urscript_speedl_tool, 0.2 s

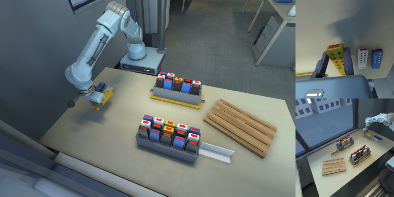R -309 531 439, 0 100 -5, -92 2 39, 39. Base. Camera 624, -4 75 66, 100 5 0

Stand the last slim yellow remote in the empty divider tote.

speedl(in_tool([-0.181, -0.147, -0.172, 0.14, 0.20, -0.03]), a=5)
rq_move(255)
set_base([0.000, 0.000, 0.00])
